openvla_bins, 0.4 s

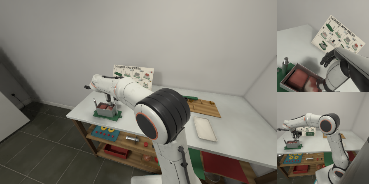R -201 82 785, -1 81 59, 25 -57 78, 60, tips 20 28 176, 34 109 178, 9 109 178, -14 57 94, -31 56 85. Base. Camera 625, 0 -81 -59

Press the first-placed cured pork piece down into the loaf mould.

123 132 124 128 128 128 125 129 125 128 128 128 128 128 128 128 128 128 128 128 128 128 128 128 128
